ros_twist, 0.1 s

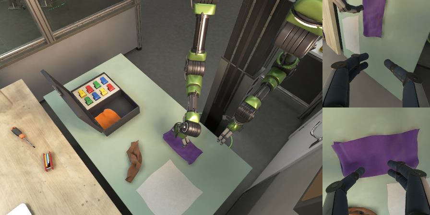R 452 43 915, -1 7 -100, 5 100 7, 52, tips 0 -35 145, 12 34 147, -12 34 147. L 295 221 976, 66 0 -75, -75 1 -66, 35, tips 0 27 146, 12 -25 147, -12 -26 147. Base. Camera 925 348 2084, -39 -39 -83, -74 67 3

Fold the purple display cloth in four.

right_twist: {linear: {x: -0.029, y: 0.014, z: 0.013}, angular: {x: -0.02, y: -0.03, z: 0.00}}
right_gripper: {position: 0.052}
right_thumb: {thumb_x: 0.000, thumb_y: 0.000, thumb_z: 0.000}
right_index: {index_x: 0.000, index_y: 0.000, index_z: 0.000}
right_middle: {middle_x: 0.000, middle_y: 0.000, middle_z: 0.000}
left_twist: {linear: {x: -0.031, y: 0.016, z: 0.005}, angular: {x: -0.02, y: -0.03, z: 0.00}}
left_gripper: {position: 0.035}
left_thumb: {thumb_x: 0.000, thumb_y: 0.000, thumb_z: 0.000}
left_index: {index_x: 0.000, index_y: 0.000, index_z: 0.000}
left_middle: {middle_x: 0.000, middle_y: 0.000, middle_z: 0.000}
cmd_vel: {linear: {x: -0.015, y: 0.008}, angular: {z: 0.00}}
